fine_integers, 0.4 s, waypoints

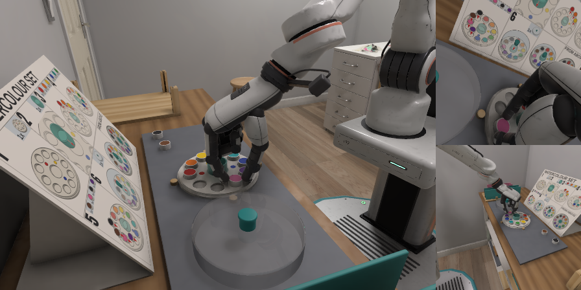R 643 33 46, 0 0 -100, 86 -51 0, 11, tips 21 42 177, 22 86 178, 9 64 89, -14 60 80, -31 59 73. Camera 895 443 367, -42 -78 -47, -87 49 -4
64321,3278,4575,-27231,-15593,46,1134,2140,4250,17668,2238,8632,17813,946,6395,8902,-1419,6027,7999,-3101,5919,7257

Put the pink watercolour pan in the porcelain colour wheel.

64363,3260,4587,-27594,-14943,68,1404,2136,4028,17667,2230,8854,17809,940,6412,8915,-1410,5964,7974,-3026,5874,7295
